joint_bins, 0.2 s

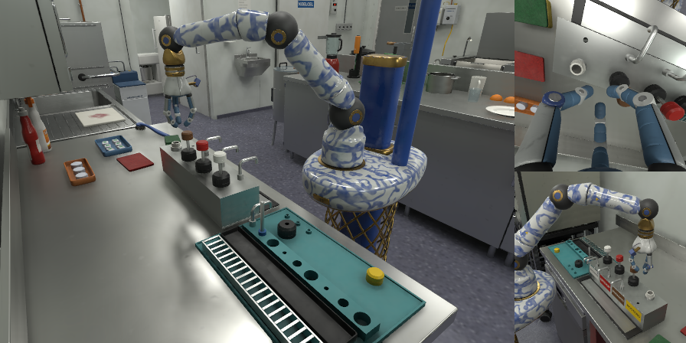R joints 27 37 -34 69 21 79 -129, 432 -397 1117, 1 0 -100, 36 93 0, 24, tips 0 -20 147, 17 10 147, -17 10 147. Torso joints 585. Base. Camera 993 511 1429, -64 -63 -43, -70 72 -1

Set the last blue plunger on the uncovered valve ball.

106 109 127 154 121 120 148 43 128 128 128 128 128 128 128 128 128 128 128 128 128
